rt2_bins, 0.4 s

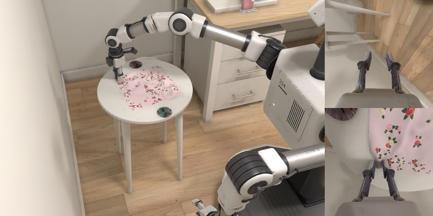R 636 -589 636, 0 0 -100, -29 96 0, 19. L 483 91 481, 7 -78 -62, -14 61 -78, 40. Camera 813 688 1662, -21 -69 -70, -96 29 0

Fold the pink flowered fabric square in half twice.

0 128 129 128 128 128 129 207 128 128 128 128 128 128 149
